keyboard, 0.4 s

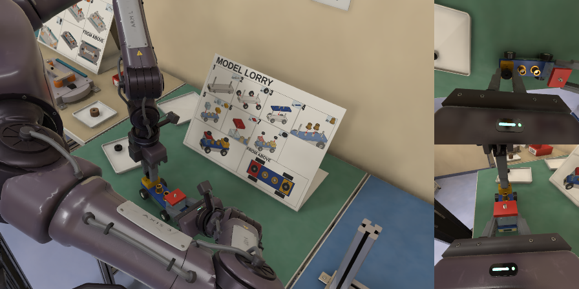R -67 756 608, -60 45 66, 74 0 67, 39. L -149 735 698, 0 100 0, 64 0 -77, 23. Base. Camera 807, 3 67 75, 100 -4 0

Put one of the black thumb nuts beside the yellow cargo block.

R> x10 L> d1 w1 e1 z10
